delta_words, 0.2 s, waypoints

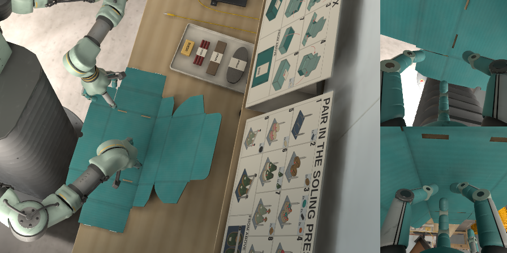R -144 1556 475, 10 95 30, -76 -12 64, 24, tips 0 -20 147, 19 11 147, -16 10 147. L -222 1528 671, 23 97 -5, 54 -17 -83, 73, tips 0 45 146, 39 -22 146, -39 -22 146. Base. Camera 1593, 3 94 35, 100 -4 0

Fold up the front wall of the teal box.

R right 6 down 25 near 6 tipnear 1 cw 1 tipleft 2 close 1t500500500i499499500m500500500 L left 56 down 21 near 70 tipaway 4 cw 8 tipright 11 close 1t500500500i500500500m500500500 B500500500
